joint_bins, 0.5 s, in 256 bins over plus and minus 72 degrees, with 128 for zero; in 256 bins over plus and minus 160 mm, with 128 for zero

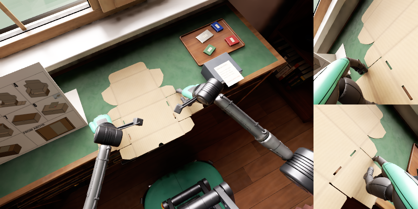R joints 9 16 -20 102 8 -85 19, 429 -171 796, -30 -7 -95, 95 2 -30, 0, tips 32 83 87, 25 140 100, 5 40 64, -10 37 59, -21 38 54. L joints 23 26 -39 96 3 -79 36, 487 178 802, -12 24 -96, -99 -3 12, 77, tips 15 0 125, 23 -90 125, 6 -93 125, -10 -40 66, -21 -39 60. Torso joints 327. Base. Camera 256 43 1476, 34 -12 -93, -45 -89 -5

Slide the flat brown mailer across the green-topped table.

126 127 126 131 126 127 130 0 128 128 128 127 132 125 128 128 128 128 128 128 128 128 128 125 132 130 133 129 128 128 205 128 128 128 129 126 128 128 128 128 128 128 128 128 128 128 128 128 128 128
